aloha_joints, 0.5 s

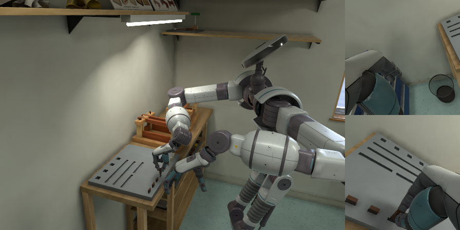R joints 94 19 -101 113 42 -101 122, 589 72 79, 0 0 -100, 90 -44 0, 0, tips 21 47 153, 24 70 155, 8 55 82. L joints 105 104 -89 131 72 -58 32, 478 496 265, 0 0 -100, -100 0 0, 119, tips 22 14 152, 30 -130 154, 6 -130 154. Torso joints 529. Base. Camera 563 1358 920, -2 -93 -37, -100 2 2
[1.832, 1.820, -1.545, 2.286, 1.259, -1.014, 0.558, 1.00, 0.022, 0.014, 0.152, 0.030, -0.130, 0.154, 0.006, -0.130, 0.154, 1.634, 0.329, -1.758, 1.969, 0.741, -1.768, 2.126, 0.00, 0.021, 0.047, 0.153, 0.024, 0.070, 0.155, 0.008, 0.055, 0.082, 0.529, 0.000, 0.000, 0.000]

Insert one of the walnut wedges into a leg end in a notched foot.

[1.832, 1.820, -1.545, 2.286, 1.260, -1.014, 0.558, 1.00, 0.022, 0.014, 0.152, 0.030, -0.130, 0.154, 0.006, -0.130, 0.154, 1.635, 0.328, -1.755, 1.971, 0.744, -1.772, 2.126, 0.00, 0.022, 0.055, 0.150, 0.025, 0.061, 0.152, 0.008, 0.056, 0.078, 0.529, 0.000, 0.000, 0.000]
